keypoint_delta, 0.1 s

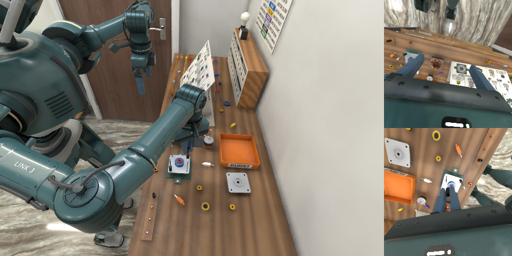R 19 500 383, 0 100 0, -88 0 -47, 10. L -151 411 624, 0 100 0, 3 0 100, 110. Base. Camera 687, 5 72 69, 100 -7 0

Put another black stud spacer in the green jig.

R504522504492501496510501505 L500500500 B500500500
